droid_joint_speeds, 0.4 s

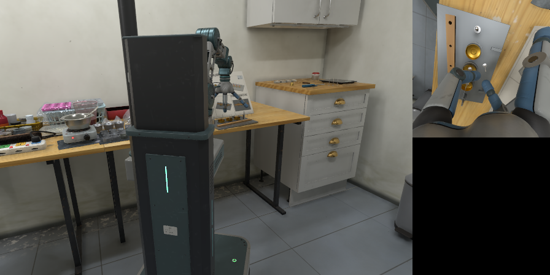R joints -6 13 19 100 0 61 -20, 609 -26 77, 0 0 -100, 98 22 0, 10, tips 0 -15 158, 124 0 138, 0 15 158, -124 0 138. Torso joints 450. Base. Camera -870 -289 391, 92 24 -31, 24 -97 -2

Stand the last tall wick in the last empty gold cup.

[-0.04, 0.00, 0.02, 0.07, 0.01, -0.09, 0.06, 0.94, 0.000, 0.000, 0.000, 0.000, 0.000, 0.000, 0.000, 0.000, 0.000, 0.000, 0.000, 0.000, 0.000, 0.000, 0.000, 0.000]
